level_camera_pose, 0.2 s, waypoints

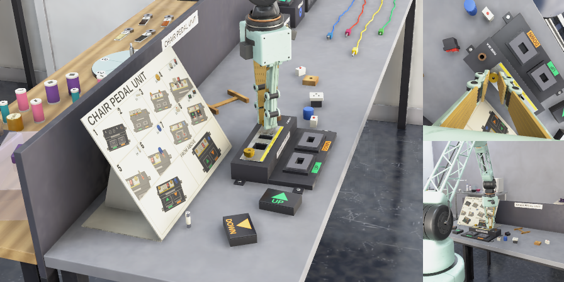R 96 784 1586, 0 100 0, 39 0 -92, 23. Camera 864, -3 47 88, 100 6 0
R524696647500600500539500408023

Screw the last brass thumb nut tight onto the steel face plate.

R524696647500600500504500400000
